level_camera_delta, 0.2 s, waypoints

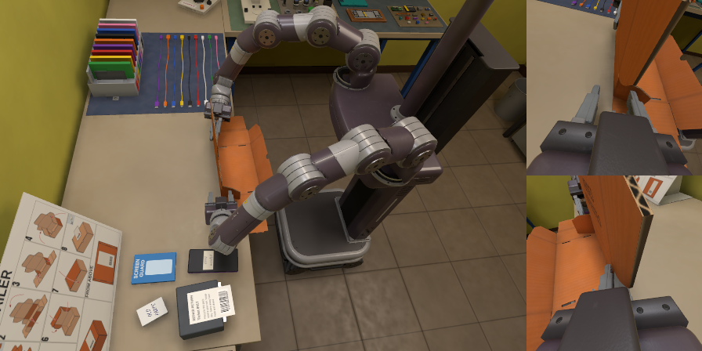R -94 889 750, -9 42 -91, -100 -8 7, 7. L -53 896 510, -11 50 86, 99 -1 13, 51. Base. Camera 1709, 8 83 56, 100 -10 0

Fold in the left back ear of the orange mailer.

R500506498500502499494 L498502525508500501506 B500500500
